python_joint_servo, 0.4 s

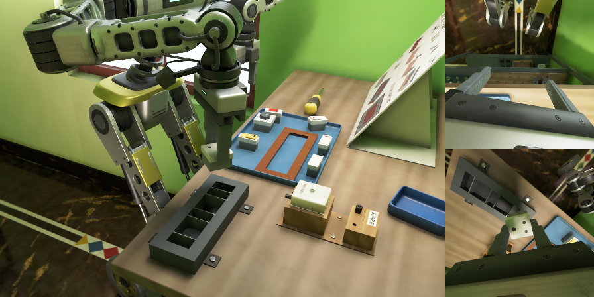R joints 89 52 -78 80 88 -101 -34, 506 -332 118, -1 0 -100, -88 48 0, 44. L joints 105 26 -106 131 -85 74 -78, 280 60 56, 0 0 -100, 0 100 0, 110. Torso joints 370. Camera 870 -801 470, -51 69 -51, 79 61 2
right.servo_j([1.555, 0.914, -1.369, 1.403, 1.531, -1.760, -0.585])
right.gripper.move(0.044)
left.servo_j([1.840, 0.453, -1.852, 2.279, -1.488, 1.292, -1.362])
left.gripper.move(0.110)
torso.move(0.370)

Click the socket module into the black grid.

right.servo_j([1.560, 0.911, -1.360, 1.339, 1.513, -1.765, -0.954])
right.gripper.move(0.034)
